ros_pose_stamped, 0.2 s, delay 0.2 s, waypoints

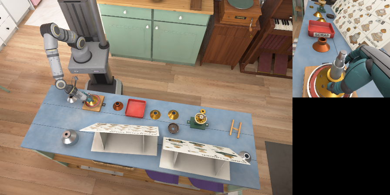R 440 119 85, -32 35 -88, 74 67 0, 28, tips 12 11 104, 13 68 105, 5 36 62. Base. Camera 1094 510 1203, -51 0 -86, 1 100 -1
pose: {position: {x: 0.4405, y: 0.1185, z: 0.0847}, orientation: {x: -0.391, y: -0.888, z: -0.099, w: 0.222}}
gripper: {position: 0.0283}
thumb: {thumb_x: 0.0125, thumb_y: 0.0110, thumb_z: 0.1044}
index: {index_x: 0.0126, index_y: 0.0675, index_z: 0.1054}
middle: {middle_x: 0.0053, middle_y: 0.0364, middle_z: 0.0621}
base: {forward: 0.0000, left: 0.0000, turn_left: 0.000}

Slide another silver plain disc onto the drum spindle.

pose: {position: {x: 0.4468, y: 0.1107, z: 0.1580}, orientation: {x: -0.394, y: -0.886, z: -0.101, w: 0.223}}
gripper: {position: 0.0298}
thumb: {thumb_x: 0.0126, thumb_y: 0.0108, thumb_z: 0.1044}
index: {index_x: 0.0126, index_y: 0.0677, index_z: 0.1054}
middle: {middle_x: 0.0053, middle_y: 0.0364, middle_z: 0.0615}
base: {forward: 0.0001, left: -0.0003, turn_left: 0.000}
